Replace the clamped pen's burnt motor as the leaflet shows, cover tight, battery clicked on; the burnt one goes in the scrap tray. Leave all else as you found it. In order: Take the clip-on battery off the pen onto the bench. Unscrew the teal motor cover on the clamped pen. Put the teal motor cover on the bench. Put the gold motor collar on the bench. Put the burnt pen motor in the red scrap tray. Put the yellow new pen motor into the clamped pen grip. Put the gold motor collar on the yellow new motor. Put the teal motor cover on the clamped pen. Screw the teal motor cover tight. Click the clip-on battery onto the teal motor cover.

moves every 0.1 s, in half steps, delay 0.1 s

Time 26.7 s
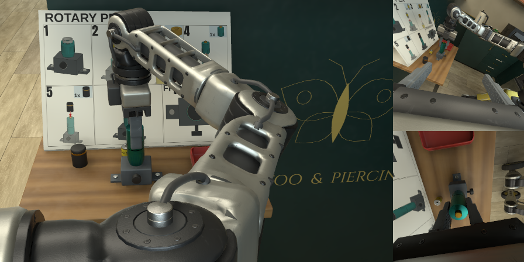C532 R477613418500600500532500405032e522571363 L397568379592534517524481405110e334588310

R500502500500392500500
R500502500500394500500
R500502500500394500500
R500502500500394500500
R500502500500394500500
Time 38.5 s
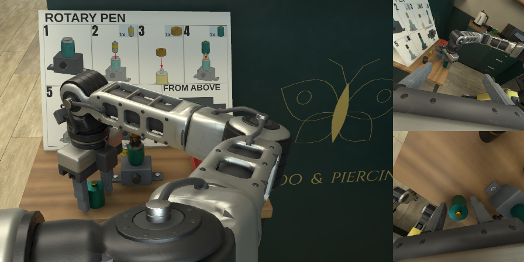C532 R460634399499600500551500586052e522578362 L397568379593534517524481405110e334588310

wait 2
R500480500500506500500
R500458500500512500500
R501436501500520500500
R501422501500526500500
R504414504501530501500
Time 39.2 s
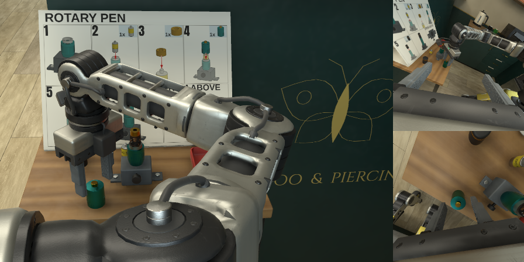C532 R461623399499600500561500580052e523575362 L397568379593534517524481405110e334588310

R508420509504534504496
R513436518507534507500
R519452523511532509500
R524468529515530511500
R527478532518528511494
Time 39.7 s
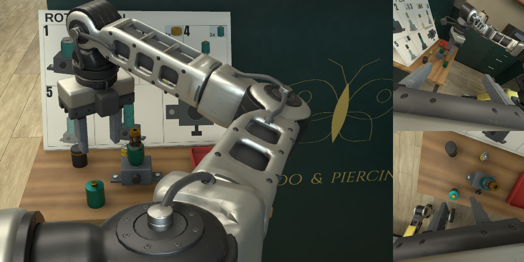C532 R464605403494599508582500557048e526568362 L397568379593534517524481405110e334588310

R527484532518528511500
R527484535519528509497
R528482534521528508500
R528482534521528508500
R527486532520528506500
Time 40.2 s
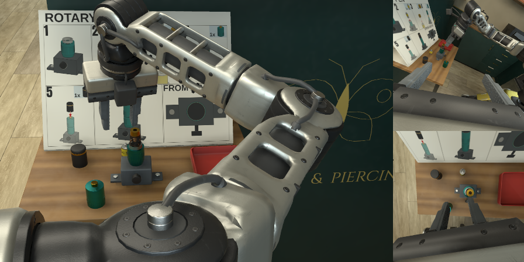C532 R472600413490595529594500533039e534567359 L397568379593534517524481405110e334588310

R526492528518524505497
R518506519514518503500
R511520512507510502500
hold
R501506501
